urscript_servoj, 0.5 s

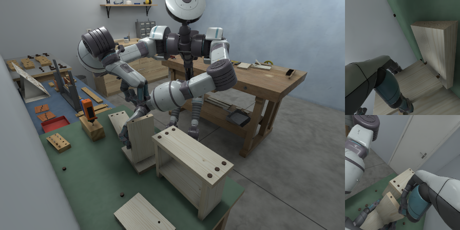R joints 109 27 -57 78 93 -83 -28, 825 -25 316, 0 1 -100, 23 97 1, 0, tips 24 48 133, 28 65 135, 9 54 86. L joints 117 11 -117 99 2 -101 29, 815 -26 138, 64 77 -5, -77 64 1, 106, tips 22 1 154, 30 -126 155, 6 -125 155. Torso joints 421. Base. Camera 1363 277 646, -81 -24 -53, -28 96 0
servoj([1.9080, 0.4754, -0.9912, 1.3697, 1.6303, -1.4566, -0.4918]) # right
rq_move(255) # right
set_thumb([0.024, 0.048, 0.133]) # right
set_index([0.028, 0.065, 0.135]) # right
set_middle([0.009, 0.054, 0.086]) # right
servoj([2.0385, 0.1959, -2.0343, 1.7348, 0.0309, -1.7599, 0.5026]) # left
rq_move(28) # left
set_thumb([0.022, 0.001, 0.154]) # left
set_index([0.030, -0.126, 0.155]) # left
set_middle([0.006, -0.125, 0.155]) # left
set_torso([0.421])
set_base([0.000, 0.000, 0.0000])

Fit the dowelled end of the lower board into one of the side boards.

servoj([1.8348, 0.4916, -0.9951, 1.4015, 1.5969, -1.4105, -0.5120]) # right
rq_move(254) # right
set_thumb([0.024, 0.050, 0.132]) # right
set_index([0.028, 0.063, 0.134]) # right
servoj([2.0329, 0.1773, -2.0333, 1.7197, 0.0359, -1.7800, 0.4909]) # left
rq_move(59) # left
set_thumb([0.022, -0.042, 0.152]) # left
set_index([0.028, -0.102, 0.159]) # left
set_middle([0.006, -0.106, 0.155]) # left
set_base([0.000, 0.000, -0.0001])
